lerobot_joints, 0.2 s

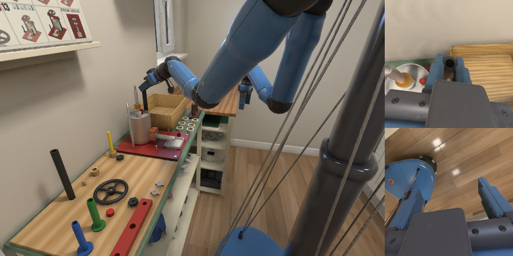R joints 46 1 114 0 -115 -46, 323 -467 142, 0 0 -100, 0 -100 0, 94. L joints -33 37 66 -35 -60 42, 737 -82 272, 82 6 -57, 7 -100 0, 20. Torso joints 803. Base. Camera 10 621 557, 46 -75 -47, -85 -53 1
{"right_j1.pos": 46.0, "right_j2.pos": 1.3, "right_j3.pos": 113.5, "right_j4.pos": 0.1, "right_j5.pos": -114.8, "right_j6.pos": -45.9, "right_grip.pos": 100, "left_j1.pos": -33.2, "left_j2.pos": 37.3, "left_j3.pos": 66.3, "left_j4.pos": -34.8, "left_j5.pos": -60.0, "left_j6.pos": 42.5, "left_grip.pos": 21, "t1.pos": 803.3, "forward.pos": 0.0, "left.pos": 0.0, "turn_left.pos": 0.0}

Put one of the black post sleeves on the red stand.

{"right_j1.pos": 46.0, "right_j2.pos": 1.3, "right_j3.pos": 113.5, "right_j4.pos": 0.1, "right_j5.pos": -114.8, "right_j6.pos": -45.9, "right_grip.pos": 100, "left_j1.pos": -33.3, "left_j2.pos": 36.6, "left_j3.pos": 61.5, "left_j4.pos": -36.9, "left_j5.pos": -55.5, "left_j6.pos": 46.2, "left_grip.pos": 0, "t1.pos": 803.4, "forward.pos": 0.1, "left.pos": 0.0, "turn_left.pos": 0.0}
